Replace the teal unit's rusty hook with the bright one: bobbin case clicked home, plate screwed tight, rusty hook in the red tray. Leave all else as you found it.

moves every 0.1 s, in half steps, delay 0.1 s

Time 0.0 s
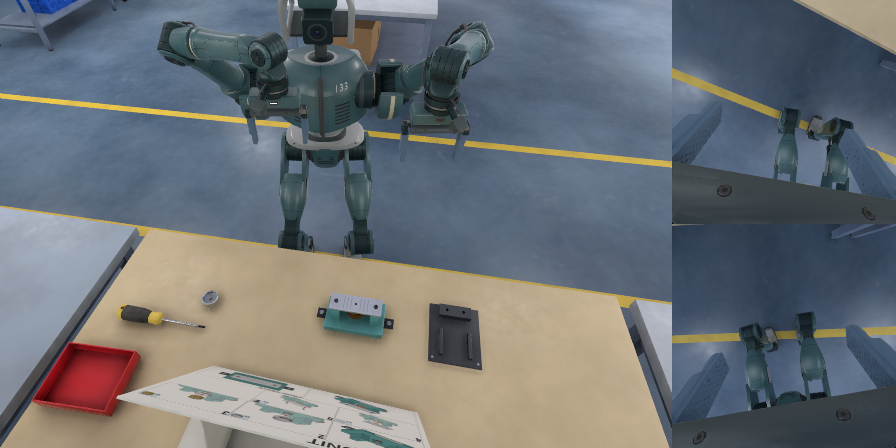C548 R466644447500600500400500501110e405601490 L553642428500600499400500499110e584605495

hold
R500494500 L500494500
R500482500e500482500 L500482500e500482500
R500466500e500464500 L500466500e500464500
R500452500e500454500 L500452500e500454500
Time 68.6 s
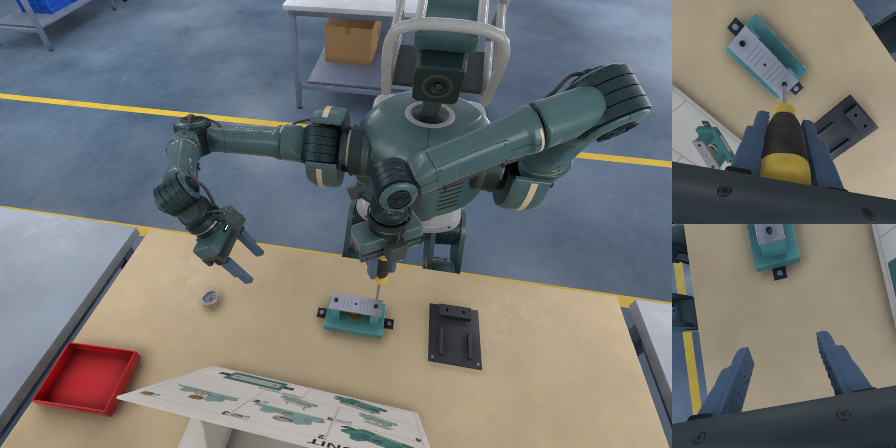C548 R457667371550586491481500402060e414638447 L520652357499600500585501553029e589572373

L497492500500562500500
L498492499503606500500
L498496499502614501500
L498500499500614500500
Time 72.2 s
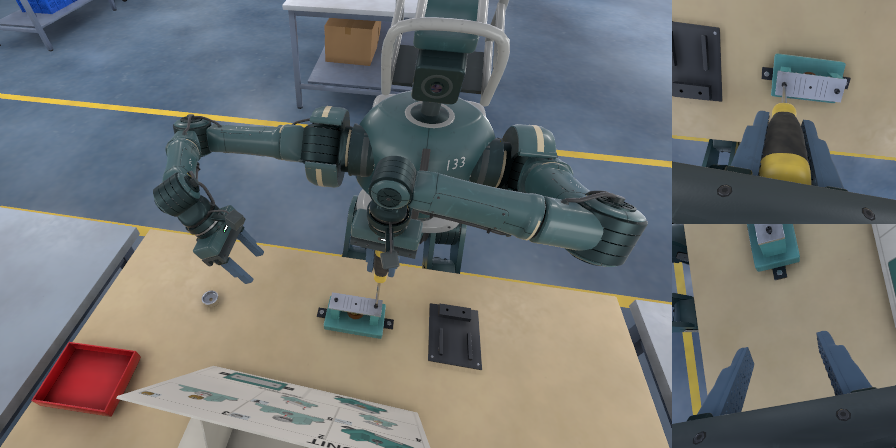C548 R457667371550586491481500402060e414638447 L520652358500600500400500506029e593605343

L497504500500378500500e503466517
L497504500500378500500
L498504499500378500500
L497504498500378500500e502464521
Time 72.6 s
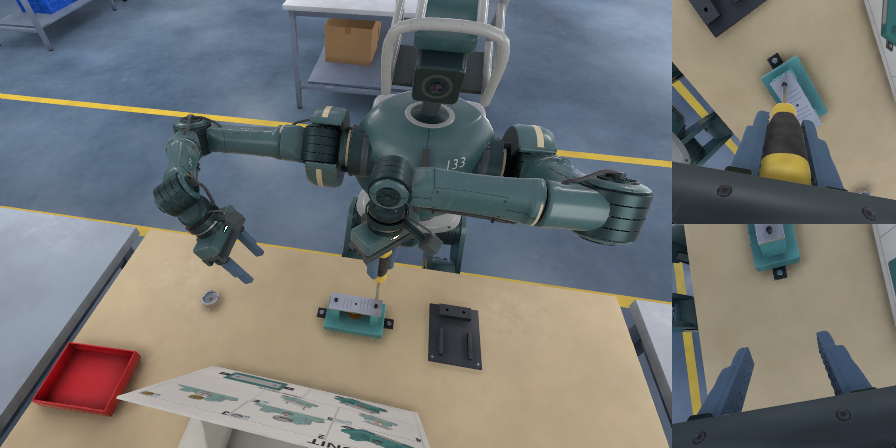C548 R457667371550586491481500402060e414638447 L520652357500600500433500426029e594598347

L498504499500378500500
L498504499500378500500
L498504499498378499500
L498504499498378499500e496460532
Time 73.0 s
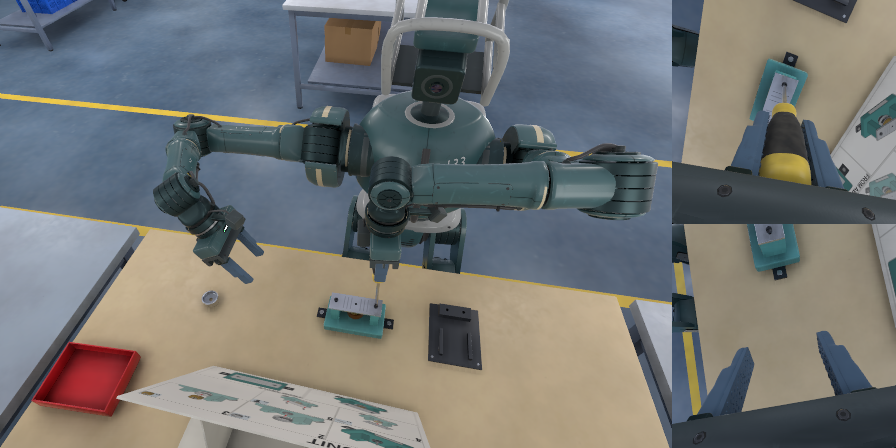C548 R457667371550586491481500402060e414638447 L520652357500600500516500401029e594590352

L500504500498378499500
L501506498500378500500
L501506498500378500500e495462538
L500506500498378499500
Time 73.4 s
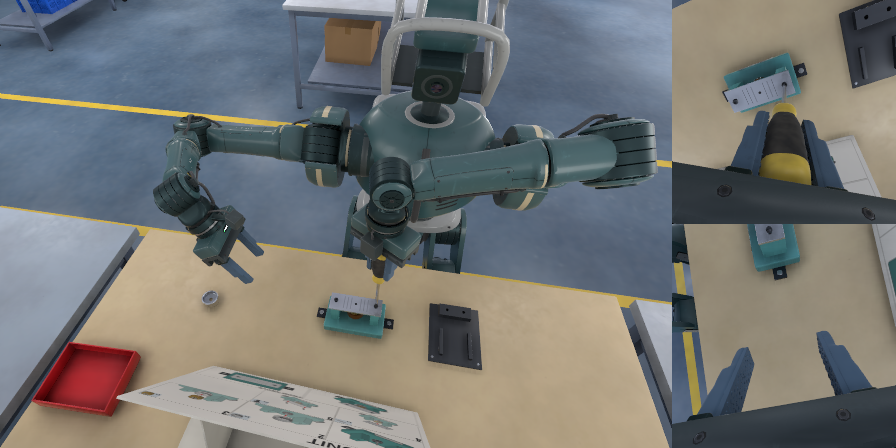C548 R457667371550586491481500402060e414638447 L520652357500600501587500451029e593582359

L502506501498378499500
L502506501498378499500
L502506501500378500500
L502504501500392500500e482470549
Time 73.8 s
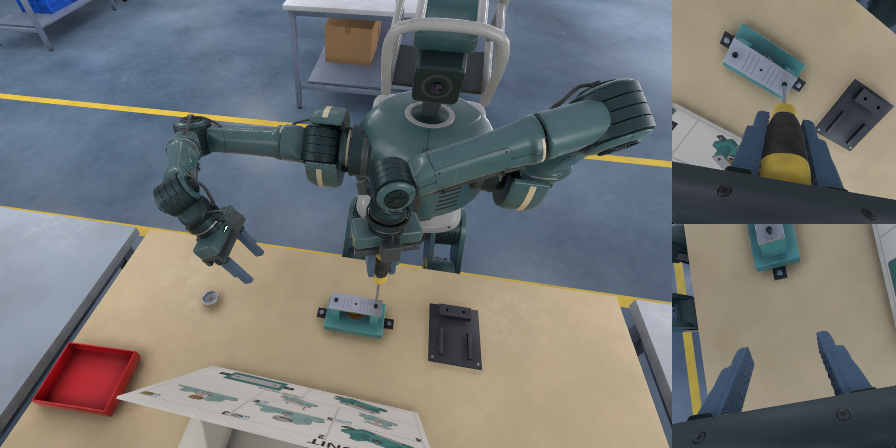C548 R457667371550586491481500402060e414638447 L520652357500600500593500537029e591574368

L502498501500474500500
L499492502500562500500
L498492499501606498500
L498494499503616500500
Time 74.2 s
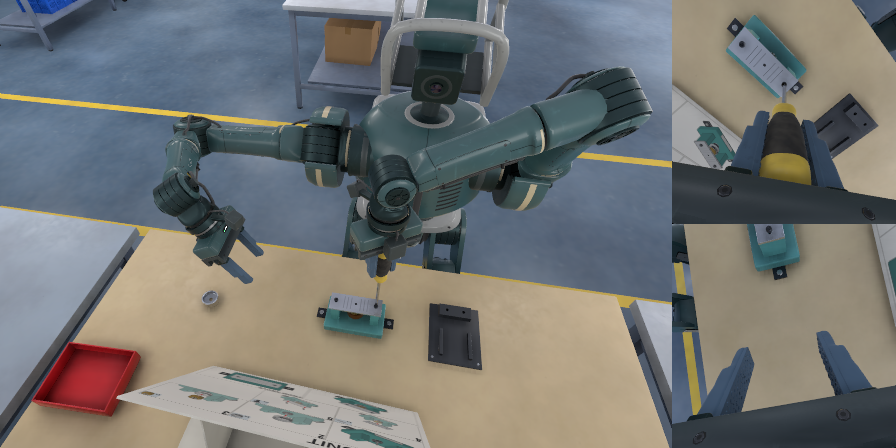C548 R457667370550586491481500402060e414638447 L520651357500600500599500516029e591576367

L497498500502616501500e511532458
L497500500502614501500
L497500500500614500500
L497500500500614503500
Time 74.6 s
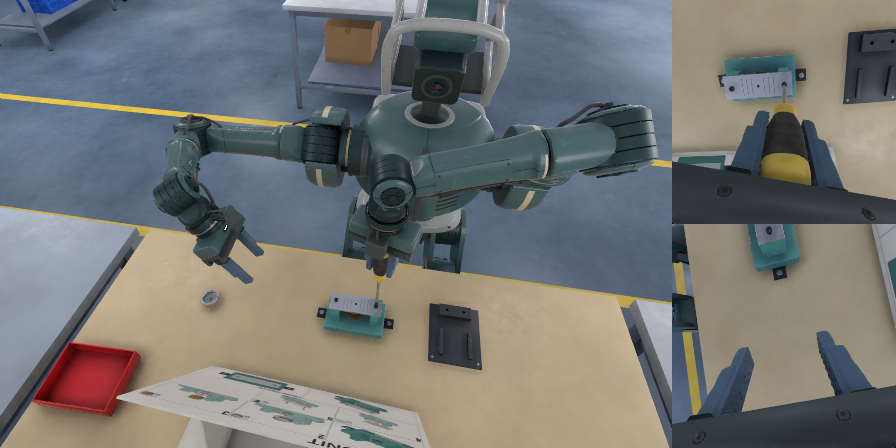C548 R457667370550586491481500402060e414638447 L520651357501600500577500436029e593583358

L499500502502616501500
L502500501500614500500e503532472
L499498502500616500500
L500498503502614501500
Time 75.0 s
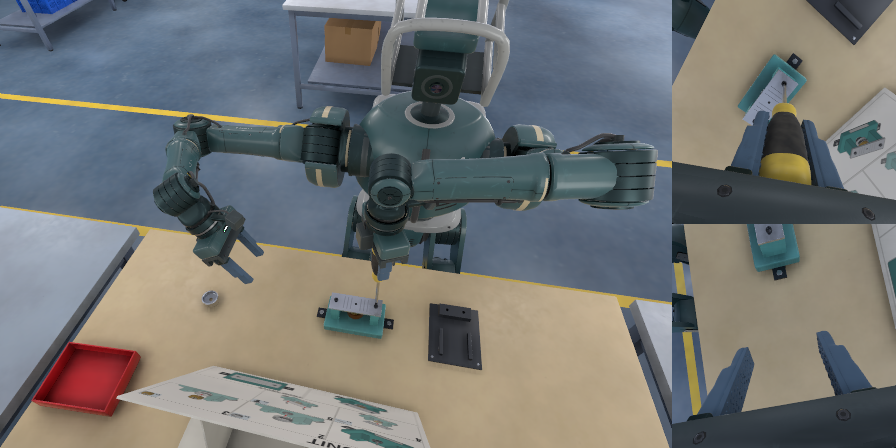C548 R457667370550586491481500402060e414638447 L519650357500600500504500400029e594591351

L502500501502616501500e499534477
L502500501502614501500
L500500503500614500500
L502500501500616500500
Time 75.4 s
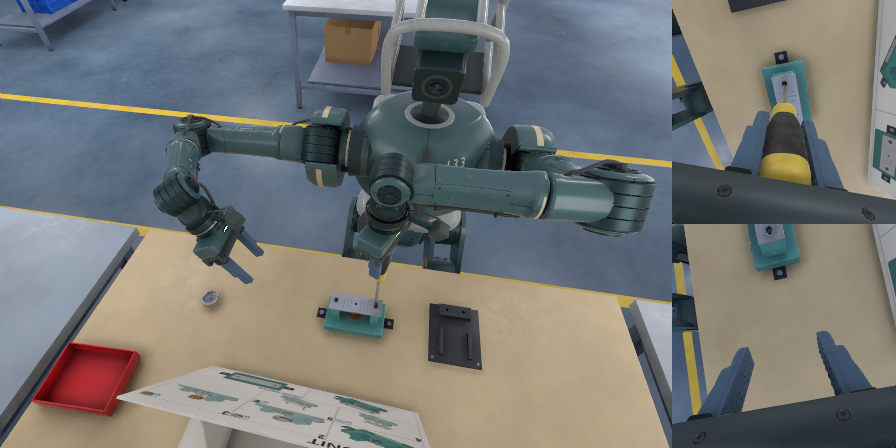C548 R457667371550586491481500402060e414638447 L520650357500600500427500432029e594598346

L502500501500614500500e496528485
L502500501500614500500
L502500501500616500500
L501500498500616500500
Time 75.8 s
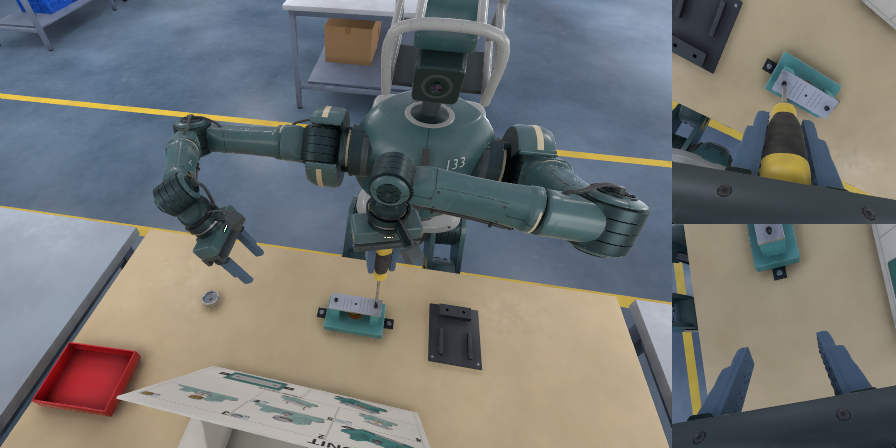C548 R457667371550586491481500402060e414638447 L520650358500600500400500509029e593605343

L501502498501616498500e495526489
L503502500501616498500
L501502498502614501500e498520493
L501502498502608501500e503502500
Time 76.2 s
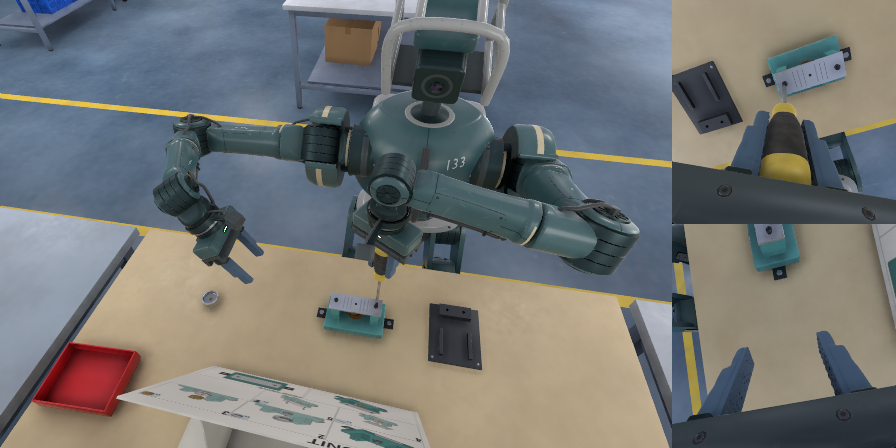C548 R456667371550586491481500402060e414638447 L520651357500600500441500581029e592611341

L501500498500568500500
R500500500499500502500 L500500500500526500500
hold
hold
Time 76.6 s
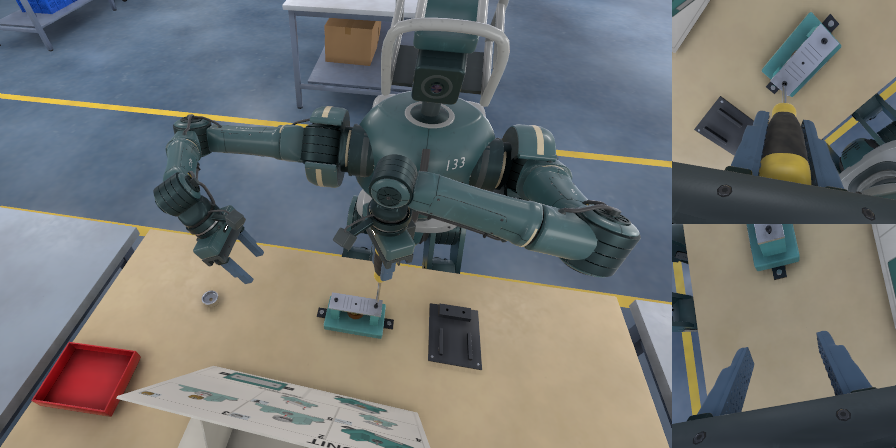C548 R457667370549587490481500402060e414638447 L521651357500600500468500595029e592610341

L500504503500482500500
L500508503499458502500
L499506502497424500500
L499504502500394500500e505470511
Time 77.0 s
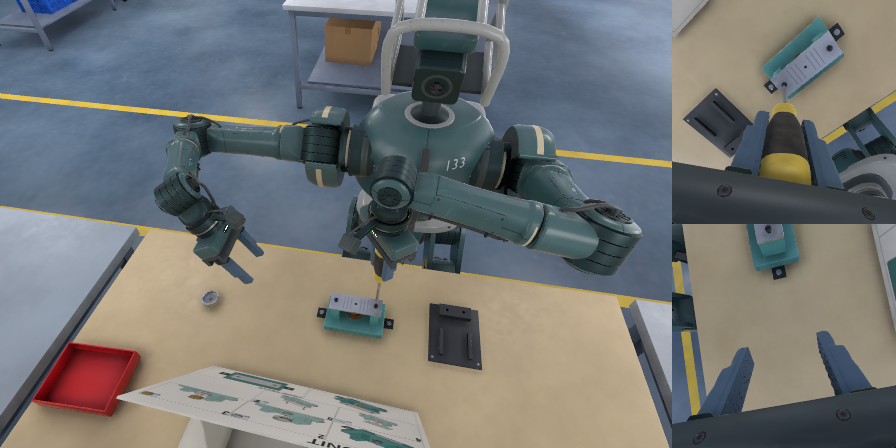C548 R457667370549587490481500402060e414638447 L521652357500600499441500581029e593609341

L499504502501382498500
L499504502500378500500
L497504500500378500500e504468515
L497504500500380500500
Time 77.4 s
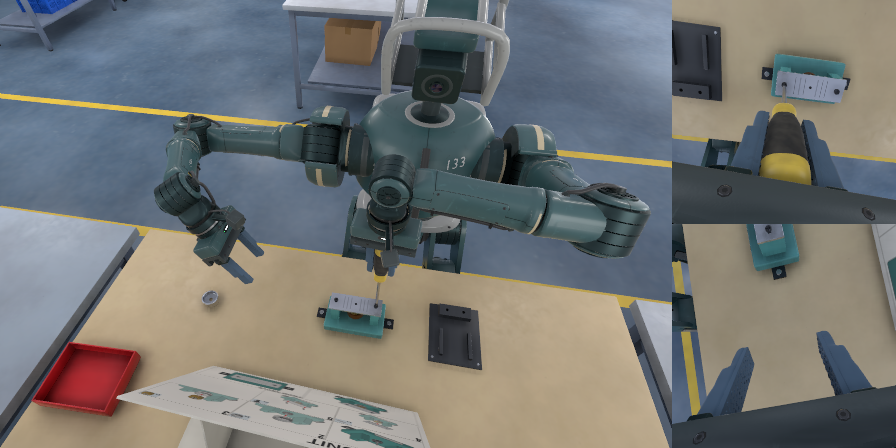C548 R457667370549587490481500402060e414638447 L520652358500600499401500517029e593603343

L497504500500378500500
L497504500500378500500e502464521
L498504499500378500500
L498504499500380500500
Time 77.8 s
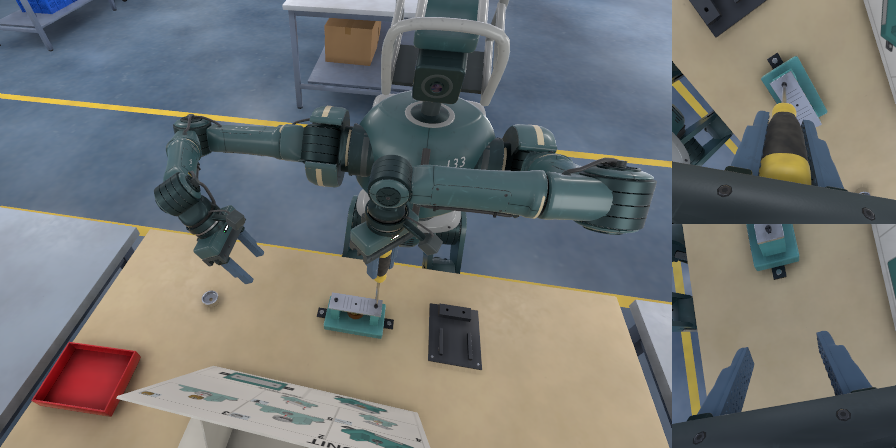C548 R457667371549587490481500402060e414638447 L520652357500600500433500426029e594594349

L498504499500378500500e500464527
L498504499500378500500
L498504499500376500500
L498504499500380500500e497460535
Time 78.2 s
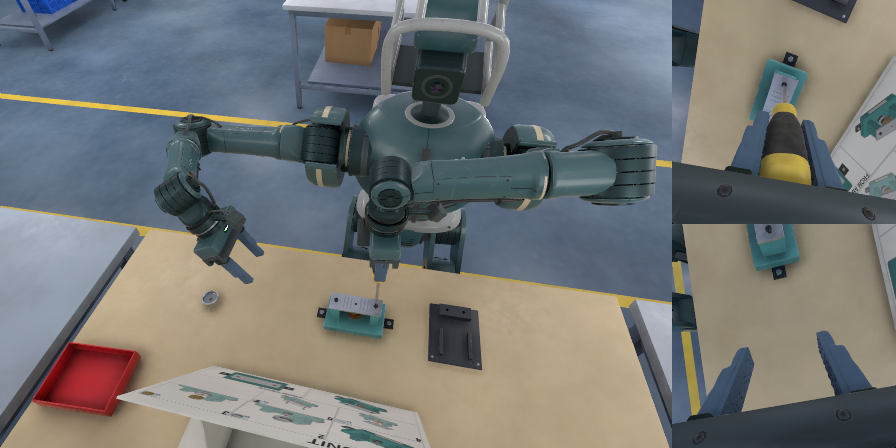C548 R457667371549587490481500402060e414638447 L520652357500600500517500401029e594586355

L501504498500380500500
L500504500498378499500
L500504500498378499500
L503504500500376500500e487462548
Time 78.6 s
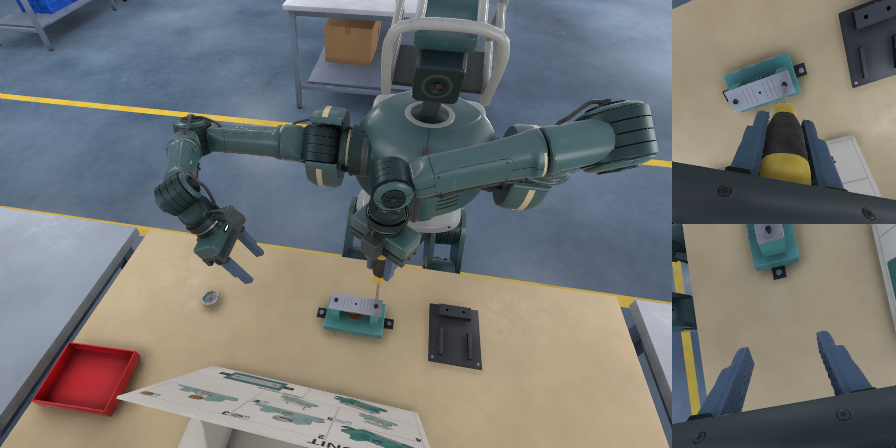C548 R457667370549587490481500402060e414638447 L520652357500600500587500450029e592578363

L503504500500378500500
L502504501498380499500
L500504503498378499500
L502504501498394499500e487482535
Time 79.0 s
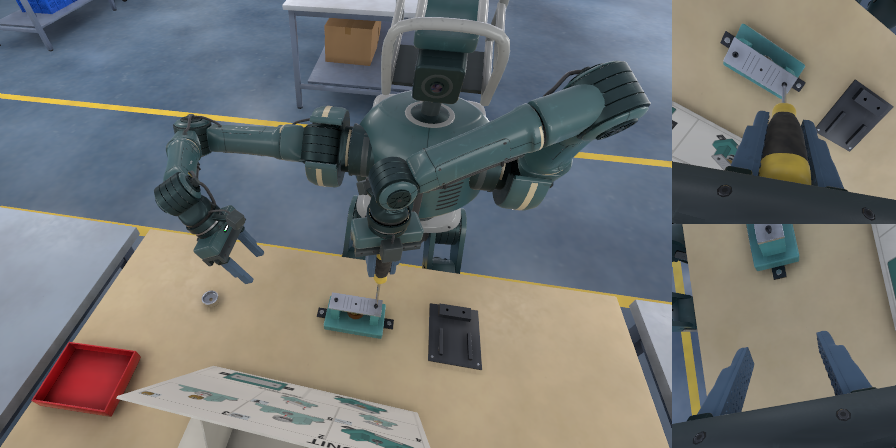C548 R457667371549587490481500402060e414638447 L520651357500600500593500537029e589571374

L502498501500476500500
L500492500501564498500
L498490499503606500500
L498494499502614501500
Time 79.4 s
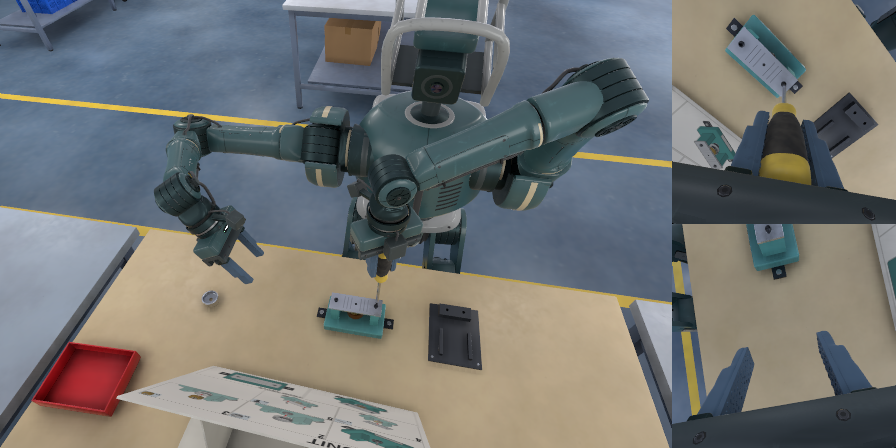C548 R457667370549587490481500402060e414638447 L520650357500600500599500515029e591574369

L498498499500614503500
L497500500500614500500
L497500500500614500500
L497500500500616500500e505534466
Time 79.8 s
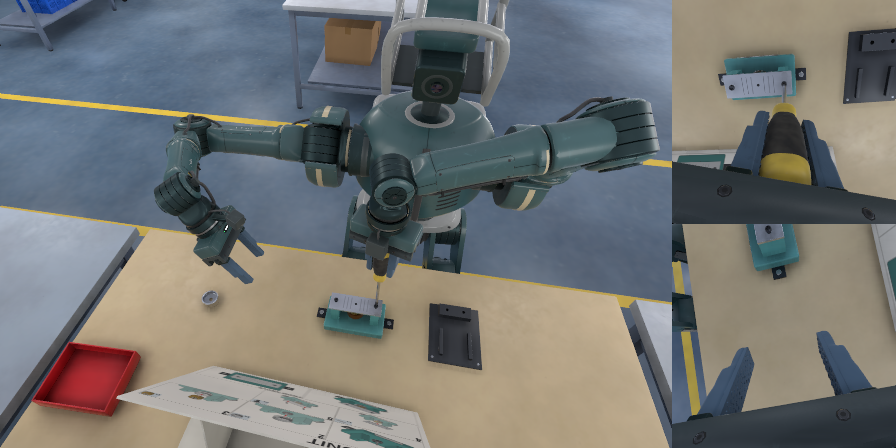C548 R456667370549587490481500402060e414638447 L520650357500600500577500436029e593582359

L499500502500616500500
L500498503502614501500
L500498503502614501500e504534471
L499500502500614500500
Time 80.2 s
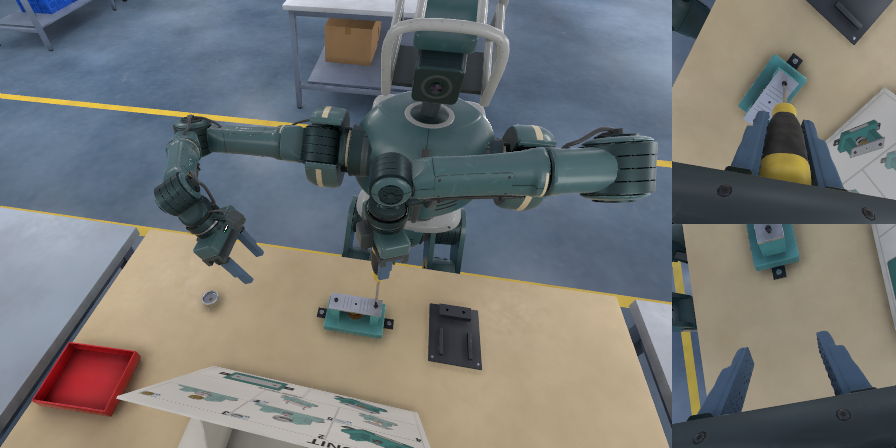C548 R457667370549587490481500402060e414639447 L520650357500600500503500400029e594589352

L499500502500616500500
L500500503500616500500e499534477
L503500502502614501500e502524484
L502500501500616500500e499520487
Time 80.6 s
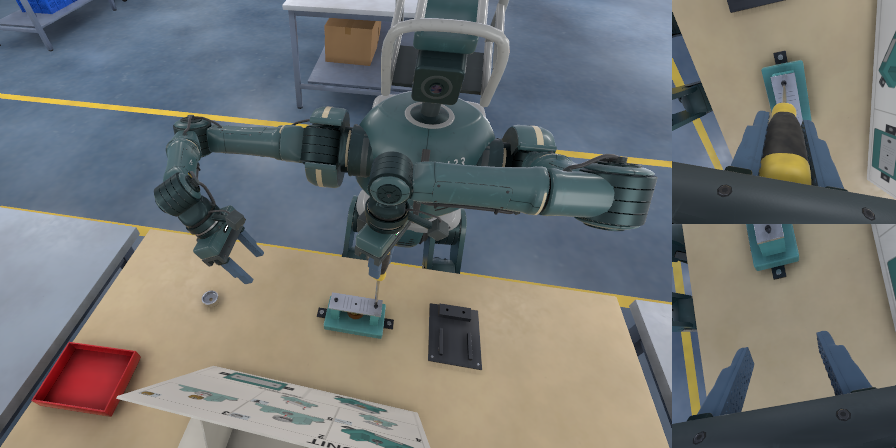C548 R457667370549587490481500402060e414639447 L520650358500600500427500432029e594596348

L502500501500616500500
L502500501500616500500
R500500500 L503500500500614500500e496528485
L503500500500616500500
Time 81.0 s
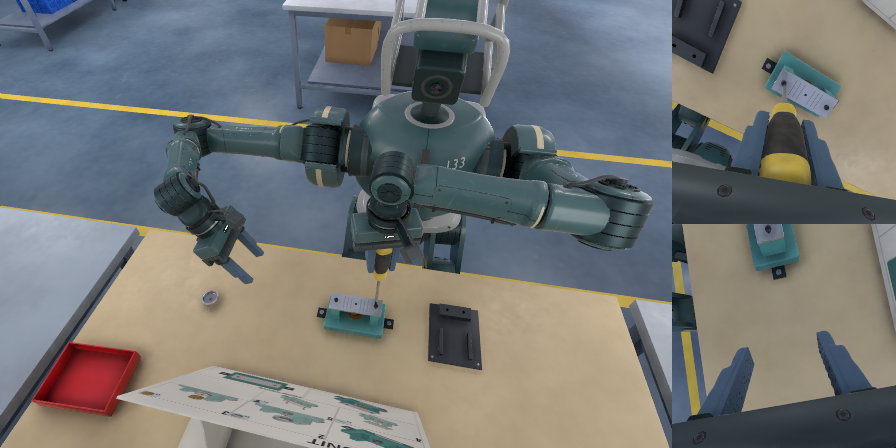C548 R457667370549587490481500402060e414638447 L520650358500600500400500510029e594602344

L503500500501614498500
L501502498501614498500
L501502498500616500500e494526491
L500502500500608500500
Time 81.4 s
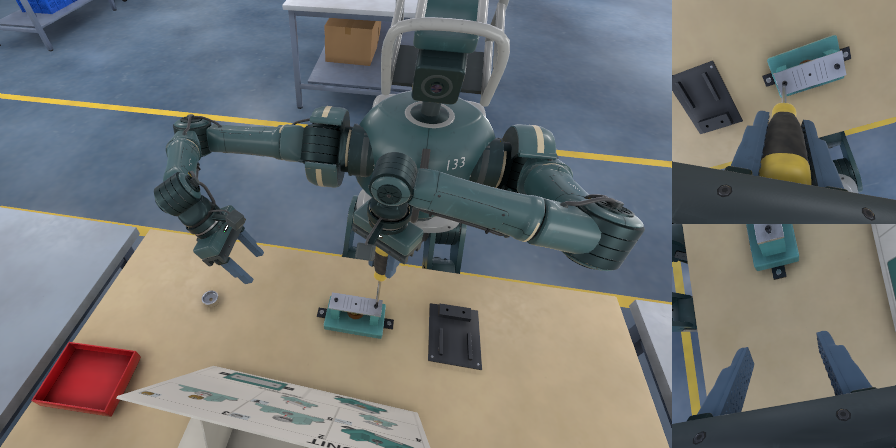C548 R456668370549587490481500402060e414638447 L521651357500600500442500581029e592609341

L500502500500568500500
hold
hold
L500498500500500500500
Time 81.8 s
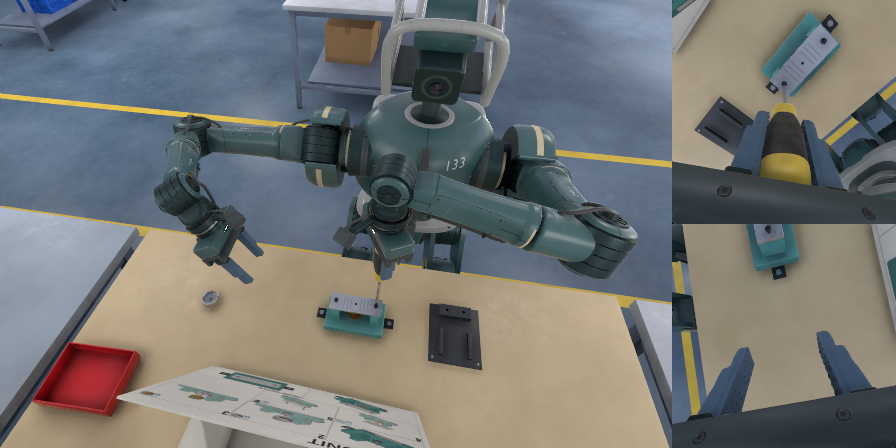C548 R457667370549587490481500402060e414639447 L520651357500600500469500595029e592611341

hold
L500500500500498500500
L500506500500480500500
L500512500500458500500
L500508500500426500500
L500504500500400500500e506474509
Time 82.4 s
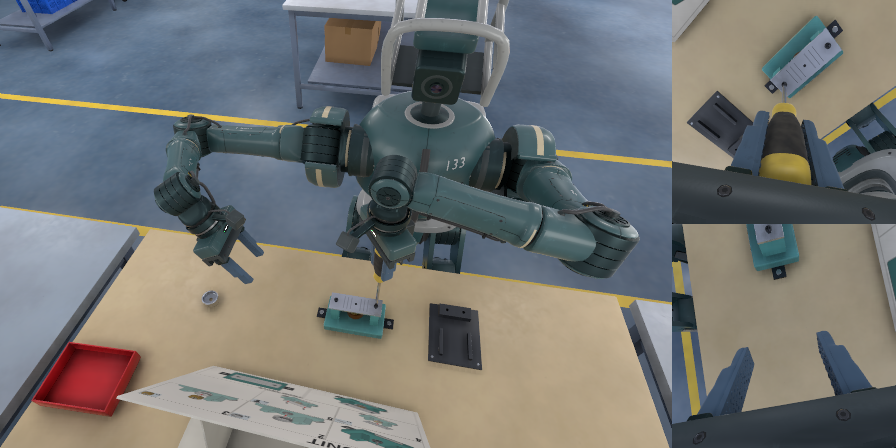C548 R457667370549587490481500402060e414638447 L520652357500600500449500586029e592610341

L499504502500384500500
L499504502500382500500
L497504500500382500500
L497504500500382500500e503466517
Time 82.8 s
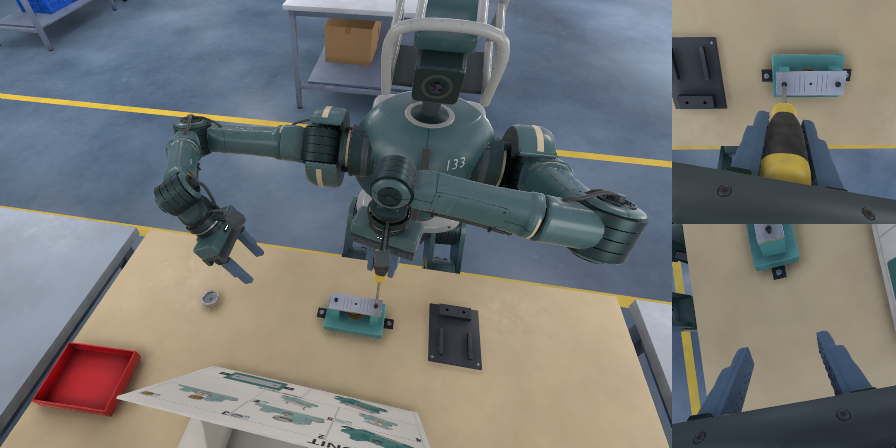C548 R457667371549587490481500402060e414638447 L520652358500600500402500520029e594604343

L497504500500382500500
L497504500500382500500
L497504498500380500500e500466520
L497504498500380500500
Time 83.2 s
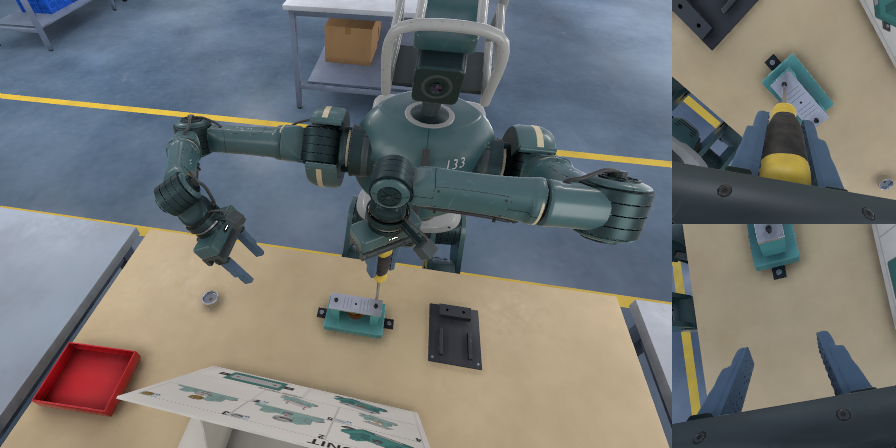C548 R457667371549587490481500402060e414639447 L520652357500600500421500438029e594596347

L498504499500382500500
L498504499500382500500e500462527
L498504499500380500500
L498504499498380499500
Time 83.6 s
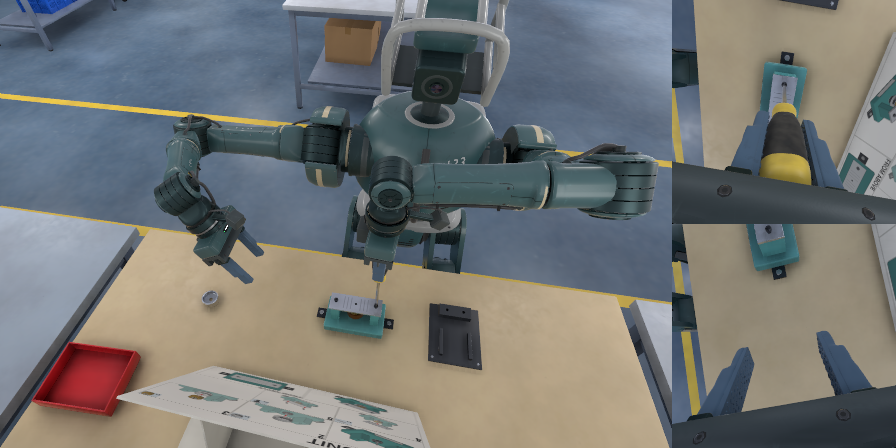C548 R457667370549587490481500402060e414639447 L520652357500600500495500400029e594589353

L498504499498380499500
L501504498500382500500e496462536
L501504498500380500500
L501504498498382499500
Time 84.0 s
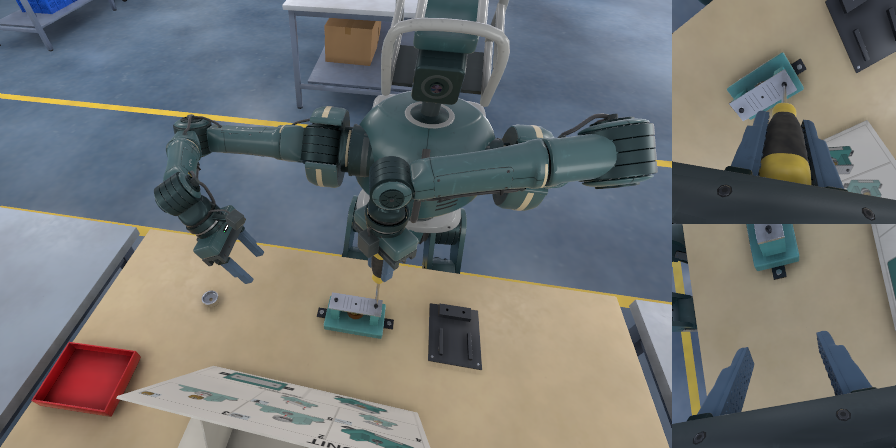C548 R457667370549587490481500402060e414639447 L520651357500600500574501432029e593581360

L500506500498382499500
L503506500498382499500
L502506501500384500500e482464551
L502506501500382500500
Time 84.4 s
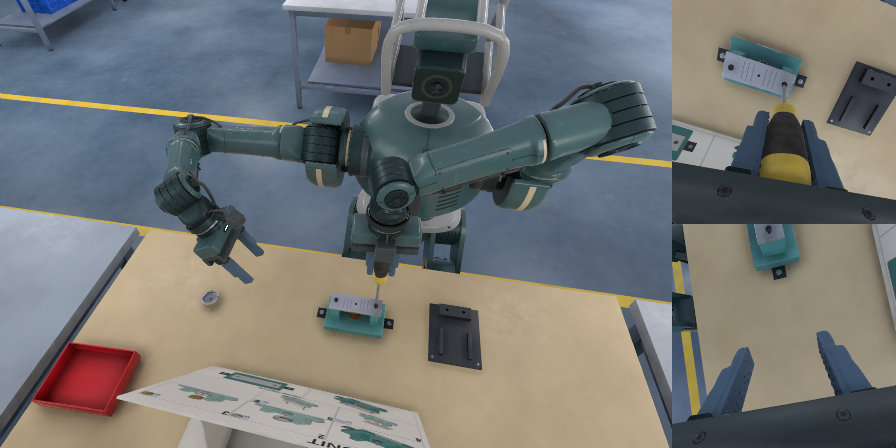C548 R457667371549587490481500402060e414638447 L520651357500600500599500512029e591574369

L502506501498380499500e481478543
L502506501500388497500e490490525
L502506501501430498500
L502506501500474500500
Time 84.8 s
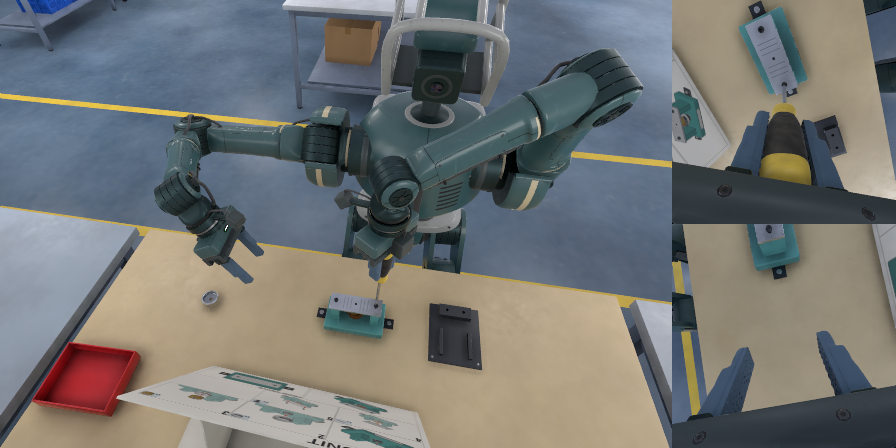C548 R456667371549587490481500402060e414639447 L520651357500600500560500580029e588570376

hold
L500506500
L500504500
L500500500
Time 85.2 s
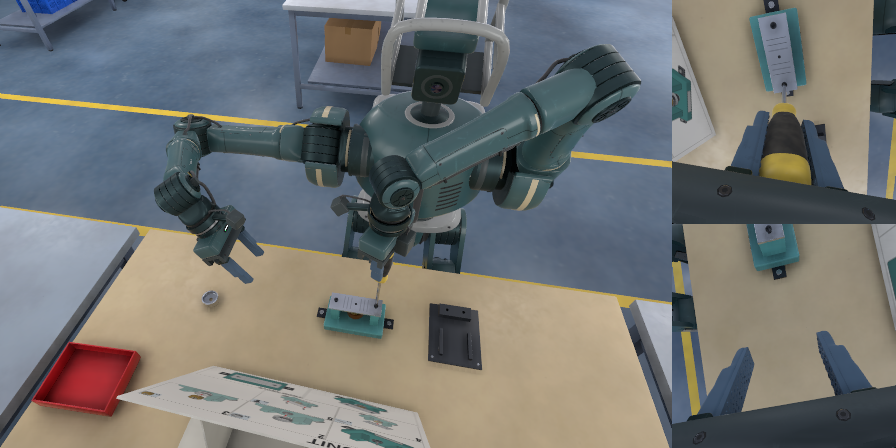C548 R457667371549587490481500402060e414639447 L521651357499600500556501583029e588570376

L500492500
L501480498
L506468495500498500500e515498496
L519458481500494500500e533502482
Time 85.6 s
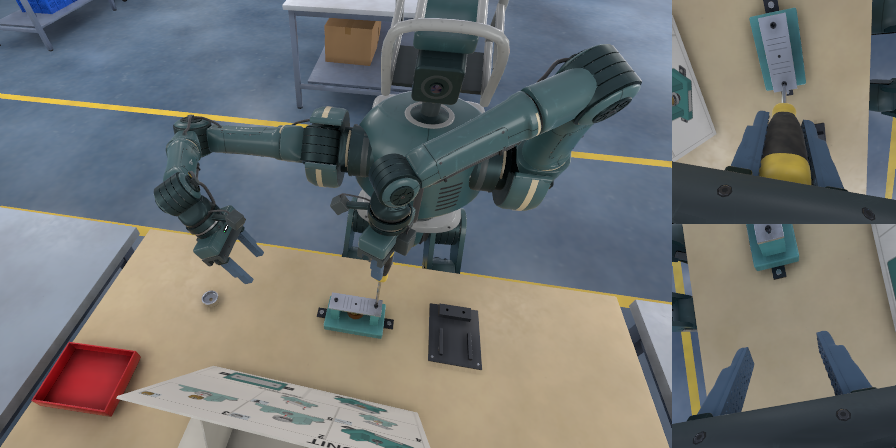C548 R456667370549587490481500402060e414639447 L521649357500600500556500583029e590570376

L533450465500490500500e543504479
L549450449500486500500e549504484
L558450441500484500500e556510477
L560452438500484500500e553510479
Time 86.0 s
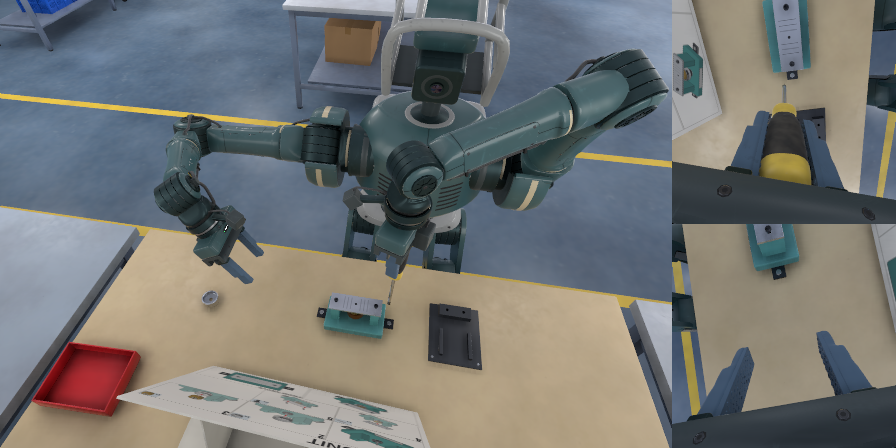C548 R457667370549587490481500402060e414639447 L529638348499600500549500587029e600571372

L562452436500482500500
L560452438501482498500e541510485
L560450438500482500500e540516479
L560454438500482500500e533514485
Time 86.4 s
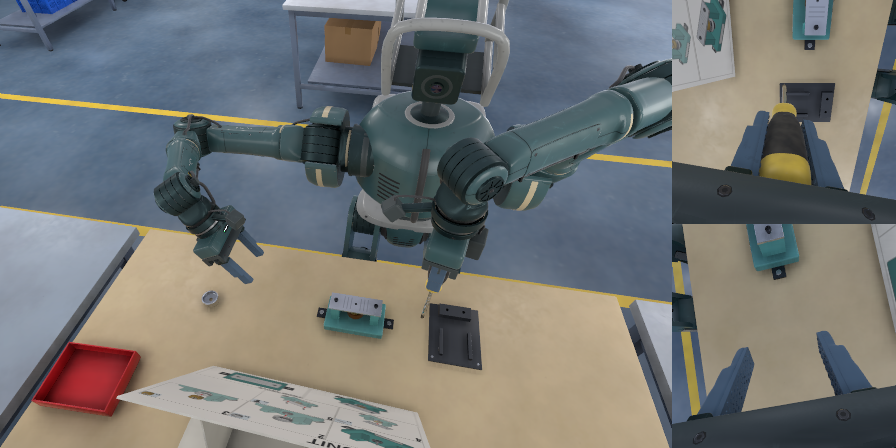C548 R456667371549587490481500402060e414638447 L542628335500600501537500593029e610573368

L562452436498482499500
L560452438498482499500
R503500500500500500460 L558452438498482499500
R514504498499494504500 L558454438500482500500
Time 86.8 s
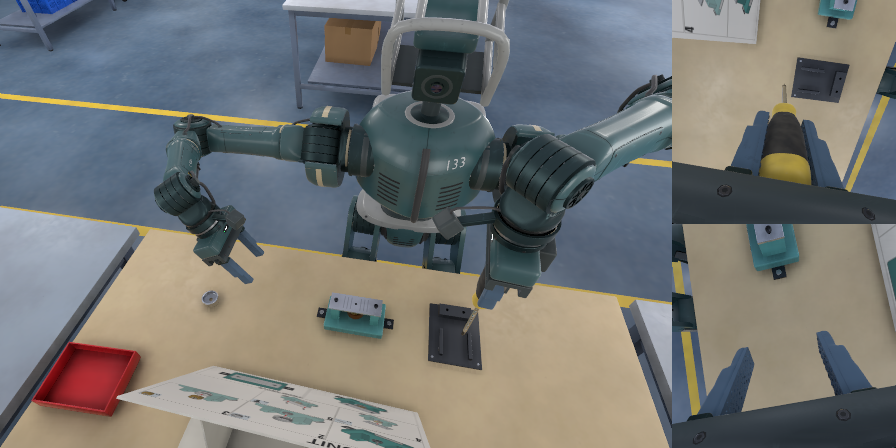C548 R457667371549587490481500402060e414638447 L554619323500600500526500597029e614575367

R529508494499488512500 L554456443500484500500
R555516488499478522500 L541468458500488500500
R576520484497470528500e499432427 L526480474
R590524482496464532500 L512490487498496499500
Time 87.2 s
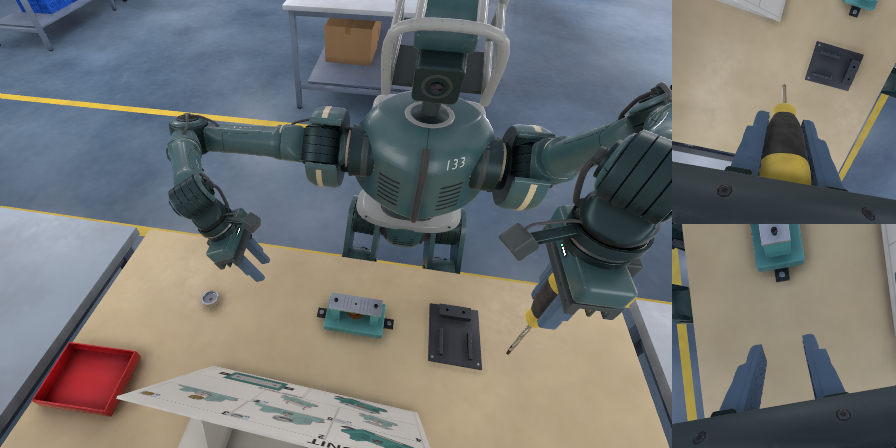C548 R465670369540592495494498400026e413630437 L566610311499600500514500599029e613577365

R591522480496464532500
R593522478496464532500 L500500500500500500500
R591522477496464532500
R584520480498466530500
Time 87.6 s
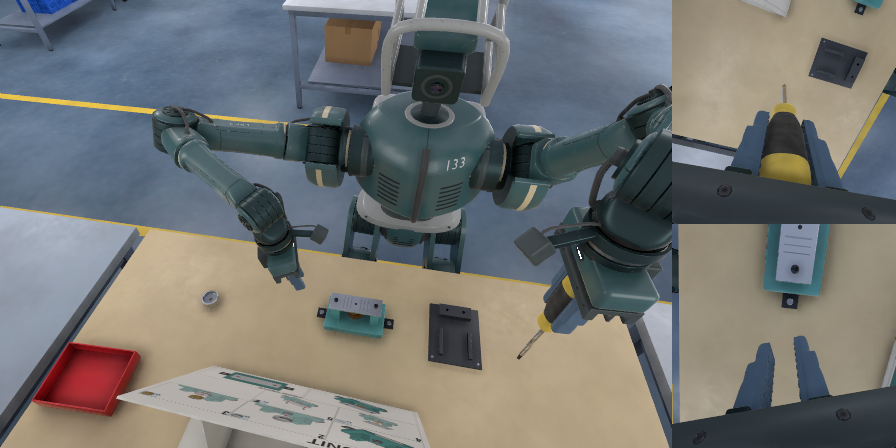C548 R485675364517599501522497402020e422610410 L567609310500600500513500599029e613577365

R573518481496470526500e581438393
R549518487495480516500
R526518494499490509500
R508512499
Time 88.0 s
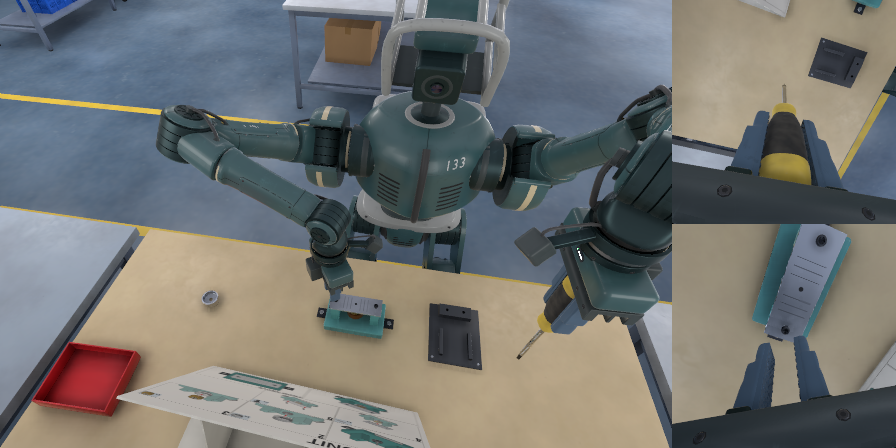C548 R499679361500600500540500408020e435601394 L567609310500600500513500599029e613577365

hold
hold
hold
R500510500500500500496
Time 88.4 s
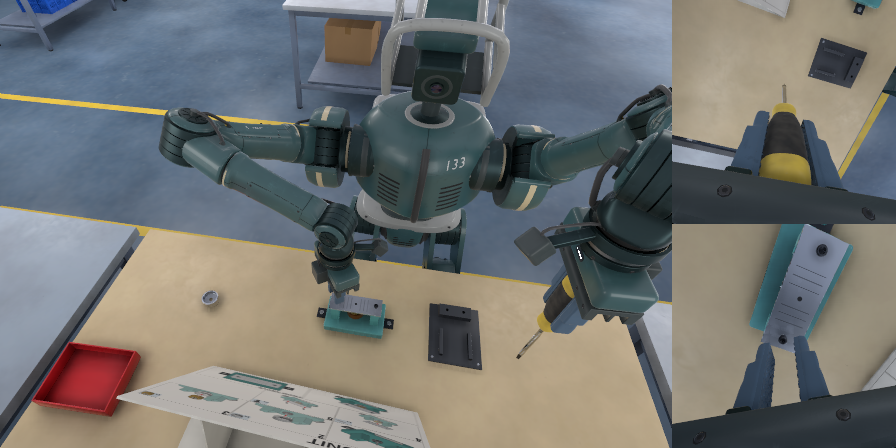C548 R499680361500600500540500409020e435602393 L567609310500600500513500599029e613577365

R500520500
R499524502
R499522502
hold
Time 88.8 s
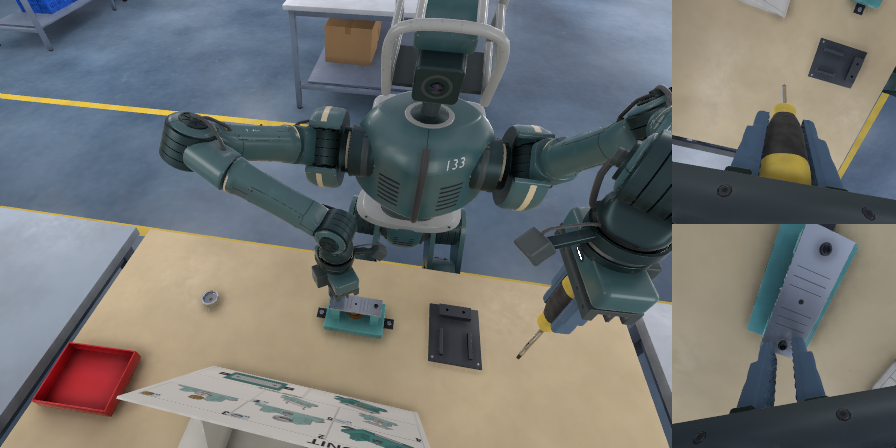C548 R499684361500600500540500409016e435603391 L567609310500600500513500599029e613577365

R500504500
hold
R500500500500500500493
hold
R500500500500500500495
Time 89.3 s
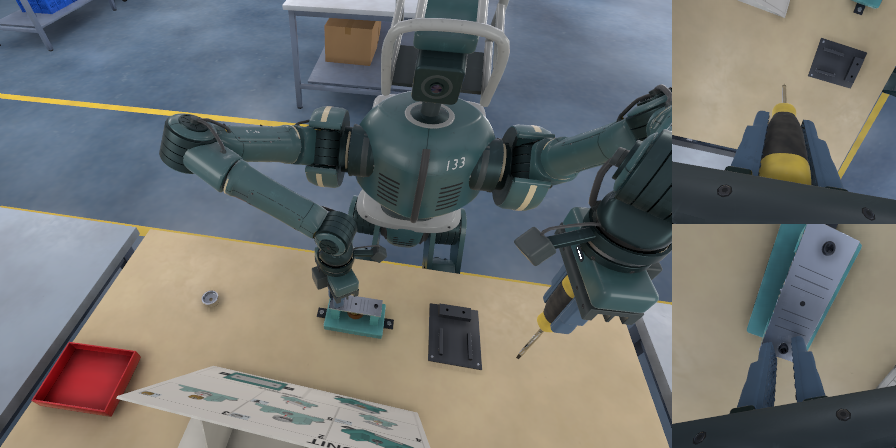C548 R499685361500600500540500409012e435604391 L567609310500600500513500599029e613577365

R500500500498500499497
hold
R500500500500500500497
R500500500500500500497
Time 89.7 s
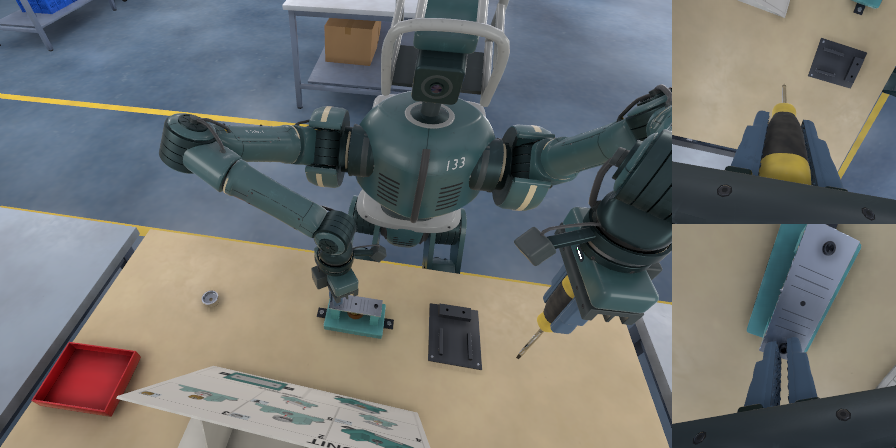C548 R499685361500600500540500409008e435604392 L567609310500600500513500599029e613577365

hold
R500500500500500500497
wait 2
R498498499500454500500
R498498499500406500500
R500496500500388500500e494512498
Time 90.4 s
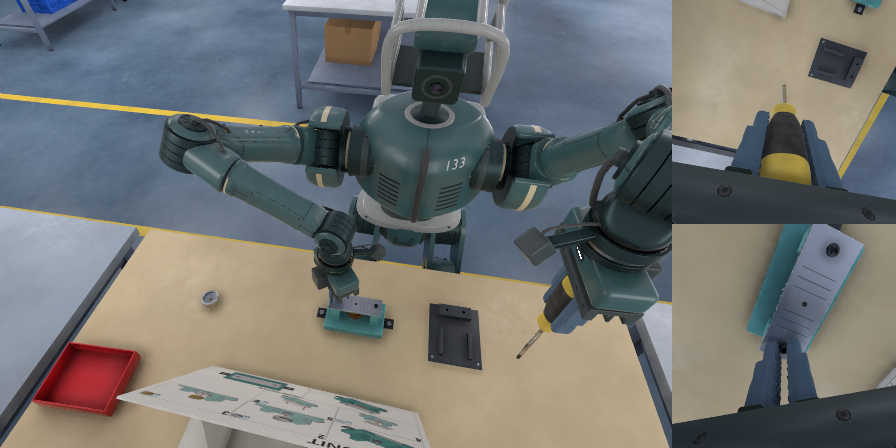C548 R499685361500600500560500420008e434606391 L567609310500600500513500599029e613577365

R500494500500386500500
R500494500499386502500
R498494499499386502500
R498494499500386500500e497510500
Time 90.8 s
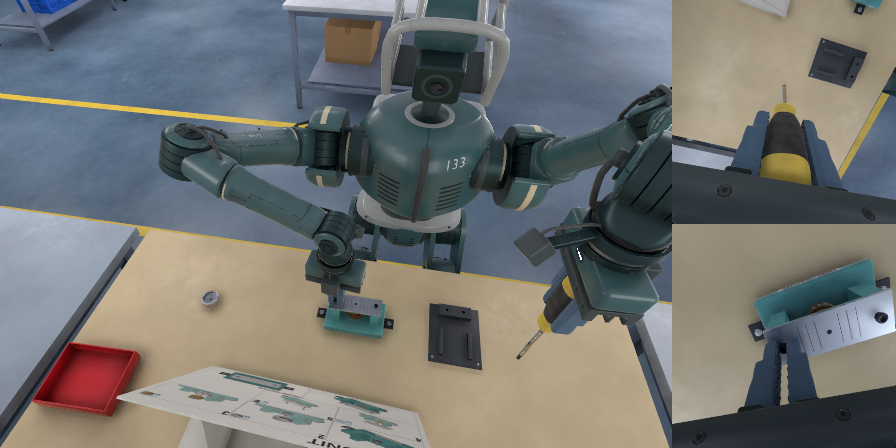C548 R499685361500600500600500491008e433609391 L567609310500600500513500599029e613577365

R498494499502386501500
R498494499499386502500
R497494500499386502500e494510501
R497494500500384500500
